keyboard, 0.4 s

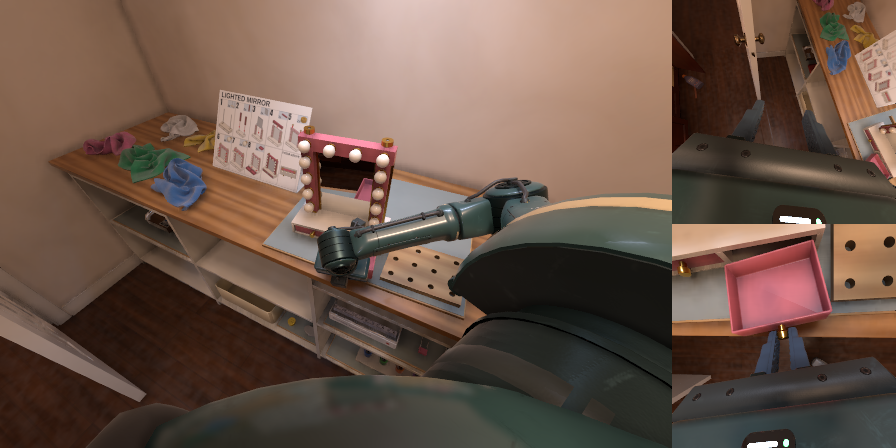R 26 542 382, 12 91 40, 97 -2 -25, 14. L -470 119 115, -46 71 54, 76 0 65, 54. Base. Head -35 44. Camera 605, 0 70 72, 100 0 0

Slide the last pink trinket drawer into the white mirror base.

R> d3 r4 w5 x14
